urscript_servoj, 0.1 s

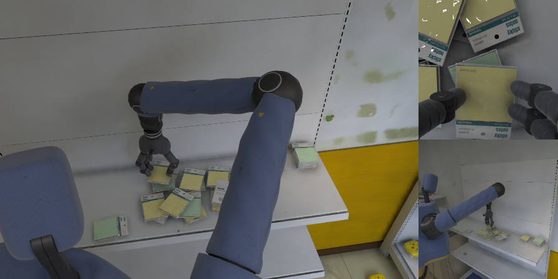R joints 114 3 -109 100 -69 20 88, 670 175 73, 0 -1 -100, -17 99 -1, 52, tips 0 -38 177, 15 36 178, -15 36 178. Torso joints 878. Base. Camera -138 -337 1082, 69 27 -67, 35 -94 -1
servoj([1.9865, 0.0542, -1.9065, 1.7531, -1.1970, 0.3465, 1.5280])
rq_move(168)
set_thumb([0.000, -0.038, 0.177])
set_index([0.015, 0.036, 0.178])
set_middle([-0.015, 0.036, 0.178])
set_torso([0.878])
set_base([0.000, 0.000, 0.0000])

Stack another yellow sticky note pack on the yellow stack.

servoj([2.0057, 0.1012, -1.9327, 1.7578, -1.1875, 0.3619, 1.4555])
rq_move(194)
set_thumb([0.000, -0.026, 0.174])
set_index([0.015, 0.028, 0.176])
set_middle([-0.015, 0.028, 0.176])
